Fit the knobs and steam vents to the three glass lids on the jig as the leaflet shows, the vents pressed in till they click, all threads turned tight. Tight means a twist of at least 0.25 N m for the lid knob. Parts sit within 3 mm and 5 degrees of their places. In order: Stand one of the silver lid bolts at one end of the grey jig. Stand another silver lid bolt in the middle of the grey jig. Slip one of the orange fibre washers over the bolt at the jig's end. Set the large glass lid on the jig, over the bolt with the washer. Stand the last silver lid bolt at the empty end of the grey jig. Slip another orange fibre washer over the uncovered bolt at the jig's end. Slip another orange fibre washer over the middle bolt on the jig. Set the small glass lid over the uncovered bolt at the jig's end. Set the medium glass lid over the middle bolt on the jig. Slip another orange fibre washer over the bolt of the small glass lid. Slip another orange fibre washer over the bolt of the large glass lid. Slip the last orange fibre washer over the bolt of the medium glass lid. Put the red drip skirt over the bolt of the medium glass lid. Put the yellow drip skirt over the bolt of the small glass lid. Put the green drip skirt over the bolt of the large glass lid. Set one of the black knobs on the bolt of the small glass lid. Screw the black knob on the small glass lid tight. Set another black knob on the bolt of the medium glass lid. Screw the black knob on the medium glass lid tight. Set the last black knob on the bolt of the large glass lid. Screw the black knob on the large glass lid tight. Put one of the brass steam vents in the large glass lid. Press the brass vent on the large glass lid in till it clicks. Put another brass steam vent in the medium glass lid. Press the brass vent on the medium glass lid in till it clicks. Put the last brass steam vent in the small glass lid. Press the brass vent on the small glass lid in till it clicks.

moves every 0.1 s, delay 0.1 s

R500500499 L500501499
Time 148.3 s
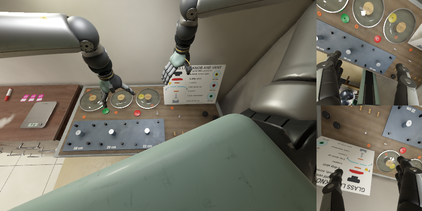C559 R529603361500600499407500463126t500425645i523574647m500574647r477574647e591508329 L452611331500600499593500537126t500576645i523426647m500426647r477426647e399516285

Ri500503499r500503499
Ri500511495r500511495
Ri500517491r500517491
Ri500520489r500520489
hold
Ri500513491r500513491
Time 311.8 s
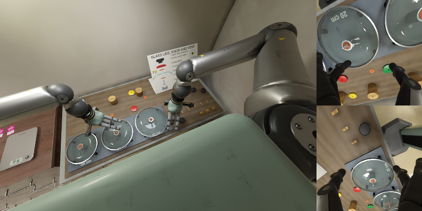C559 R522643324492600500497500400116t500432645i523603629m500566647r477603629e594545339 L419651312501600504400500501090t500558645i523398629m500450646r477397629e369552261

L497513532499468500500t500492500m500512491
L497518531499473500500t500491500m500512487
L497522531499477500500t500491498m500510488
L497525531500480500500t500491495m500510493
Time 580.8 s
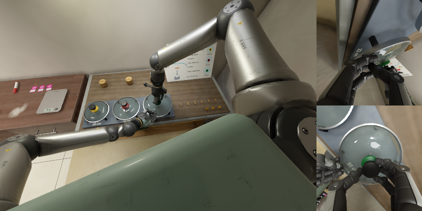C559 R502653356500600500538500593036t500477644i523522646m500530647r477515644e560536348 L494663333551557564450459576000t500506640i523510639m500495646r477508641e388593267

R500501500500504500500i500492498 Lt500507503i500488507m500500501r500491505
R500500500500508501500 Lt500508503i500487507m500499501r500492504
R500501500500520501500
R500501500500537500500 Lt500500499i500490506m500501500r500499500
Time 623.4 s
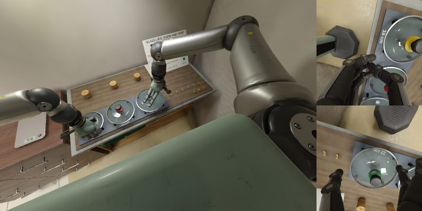C559 R504644359500600500432500427126t500426645i523602629m500572647r477603629e572545347 L416644296500600500445501583000t500506640i523505642m500494647r477505643e365544253

R547503519500485500500t500511500m500490499 Li500496502
R550504521500483500500t500509500m500490500 Lt500495498i500502499m500505498r500502499
R551504520500483500500t500507500m500490500e532495487 Lt500484492i500508496m500510495r500508496
R549504520500482500500t500506500m500489500 Lt500479488i500511494m500513493r500511494
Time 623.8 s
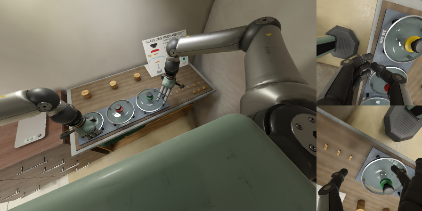C559 R523645366500600500450500414104t500438645i523602629m500560647r477603629e586544342 L416644296500600500445500583000t500513643i523499646m500495647r477498646e365544253

R547503519500481500500t500506500m500489500 Lt500484492i500508496m500511495r500508496
R546504518500481499500t500507500m500489500 Lt500493497i500501500m500508497r500501500
R545504518500482500500t500507499m500489500 Lt500501500i500495503m500505498r500495503
R545505518500481500500t500508500m500488500 Lt500507502i500491504m500502499r500491504
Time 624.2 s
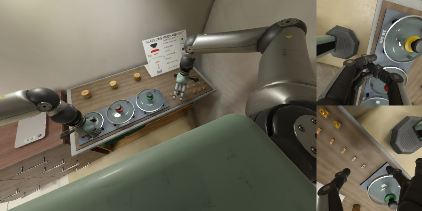C559 R544646375500600499475499403085t500444646i523602629m500547647r477603629e598543337 L416644296500600500445500583000t500505640i523508641m500494647r477508641e365544253

R544505518500481499500t500508500m500488500 Lt500509503i500491504m500501500r500491504
R544505518500481499500t500509500m500488500e509497494
R544505518501481500500t500509500m500488500e508497494 Lt500501501i500498501m500502500r500498501
R543508518501483500500t500509500m500488500 Lt500489495i500505497m500507496r500505497
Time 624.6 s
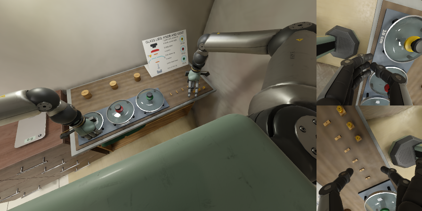C559 R563648383500600498503498400064t500452645i523602629m500534647r477603629e604543332 L416644296500600500445500583000t500512642i523499645m500495647r477499645e365544253

R542511517500486499500t500509500m500495500e503508499 Lt500479490i500511495m500512494r500511495
R540513516500489499500t500510500m500495500e499512500 Lt500480490i500511495m500512494r500511495
R540515516500490500500t500511500e498512502 Lt500488494i500504498m500509496r500504498
R539517516501490500500t500512500e497515503 Lt500497498i500497501m500507497r500497501
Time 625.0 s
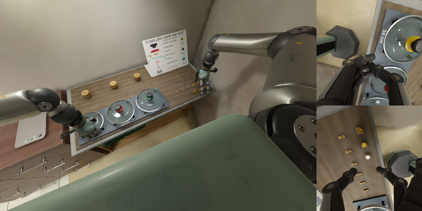C559 R582653391500600498525498403045t500462645i523602629m500525647r477603629e606546331 L416644296500600500445500583000t500505640i523506642m500495647r477506642e365544253

R538517515501491499500t500503499m500497499e492512506 Lt500504501i500492504m500504499r500492504
R537518514500491499500t500508498i500498502m500486496r500498502e486513508 Lt500509503i500491505m500501500r500491505
R533516514501492500500t500503500i500500501m500499500r500499500e486515509
R520515508501495500500t500505500m500502501e489515506
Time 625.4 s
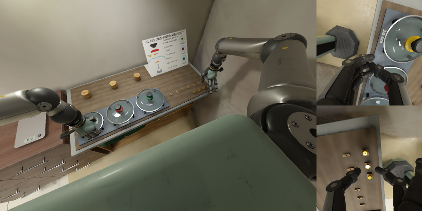C559 R599660398500600498538498408032t500471645i523602629m500520646r477603629e602552334 L416643296500600500445500583000t500509641i523502644m500494647r477502644e365544253

R507513502t500502500m500505501r500501499e493512503 Lt500495498i500502499m500505498r500502499
R501508499t500503500m500504501 Lt500484492i500508495m500510495r500508495
Rr500502498 Lt500479489i500511494m500513494r500511494
Rr500504497 Lt500484492i500508496m500511495r500508496
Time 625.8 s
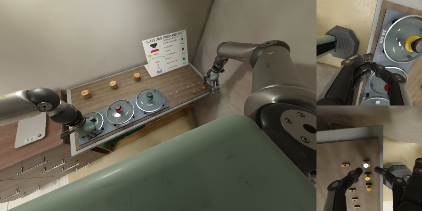C559 R604665400500600498543498410028t500475645i523602629m500520646r477600632e599557335 L416644296500600499445500583000t500509641i523501645m500496646r477501645e365544253

Lt500493496i500501500m500508496r500501500
Lt500501500i500494503m500506498r500495503
Rr500501499 Lt500507502i500491504m500502499r500491504
Lt500509503i500491504m500501500r500491504
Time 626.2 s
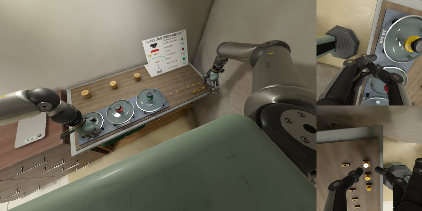C559 R604665400500600498542498409028t500476645i523602629m500522647r477602629e599557335 L416644296500600500445500583000t500506640i523506642m500494647r477506642e365544253

hold
Lt500501501i500498501m500502499r500498501
Lt500489495i500505497m500507496r500505497
Lt500479490i500511495m500512494r500511495
